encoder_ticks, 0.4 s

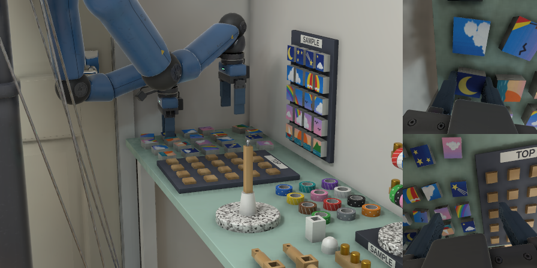R joints -35 34 77 0 -110 35, 523 98 144, 0 0 -100, 0 -100 0, 94. L joints 19 -3 105 0 -102 -25, 398 326 16, 0 0 -100, -11 -99 0, 42. Torso joints 709. Base. Camera -149 -1628 568, 31 91 -26, 95 -32 -1
1646,2432,2920,2048,792,2450,94,2264,2013,3245,2045,886,1762,42,709,0,0,2048

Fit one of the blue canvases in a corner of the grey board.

1654,2424,2932,2048,788,2442,94,2264,2015,3269,2045,860,1762,32,709,0,0,2048
